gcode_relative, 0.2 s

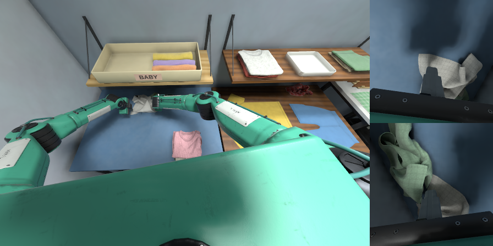R 763 74 44, 61 7 -79, -79 18 -59, 0. L 741 287 48, 37 -11 -92, 92 -13 38, 0. Base. Camera 123 -10 807, 49 -9 -87, -18 -98 0

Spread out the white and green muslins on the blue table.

T1 G91 G1 X3.3 Y1.1 Z-11.7 A0.0 B0.0 C0.0 S2.1
T2 G91 G1 X2.1 Y-0.3 Z-11.5
